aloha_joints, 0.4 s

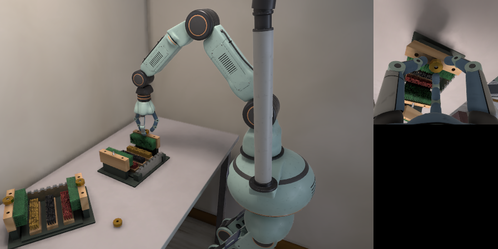R joints -2 27 103 0 42 -169, 482 17 127, 0 0 -100, -99 16 0, 40, tips 0 -28 146, 24 14 146, -24 15 146. Torso joints 276. Base. Camera -184 966 714, 39 -81 -44, -90 -44 2
[-0.032, 0.473, 1.790, 0.001, 0.738, -2.950, 0.28, 0.000, -0.028, 0.146, 0.024, 0.014, 0.146, -0.024, 0.015, 0.146, 0.276, 0.000, 0.000, 0.000]

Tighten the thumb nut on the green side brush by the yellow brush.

[-0.033, 0.472, 1.792, 0.000, 0.737, -2.923, 0.21, 0.000, -0.020, 0.146, 0.020, 0.011, 0.146, -0.020, 0.012, 0.146, 0.276, 0.000, 0.000, 0.000]
